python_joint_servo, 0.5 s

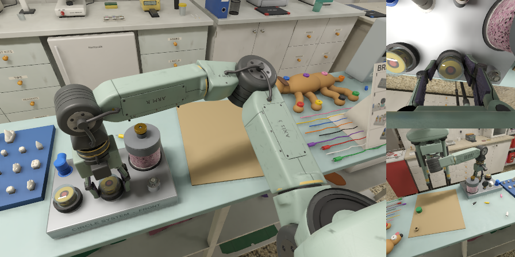R joints 7 110 -82 108 -68 91 92, 515 350 74, -1 -1 -100, 18 -98 0, 59. Torso joints 615. Base. Camera 192 255 558, 68 -24 -69, -28 -96 5
arm.servo_j([0.123, 1.914, -1.429, 1.893, -1.194, 1.594, 1.612])
arm.gripper.move(0.059)
torso.move(0.615)
base.move(0.000, 0.000, 0.000)

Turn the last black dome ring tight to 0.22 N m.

arm.servo_j([0.129, 1.923, -1.436, 1.892, -1.189, 1.580, 2.625])
arm.gripper.move(0.054)
torso.move(0.614)
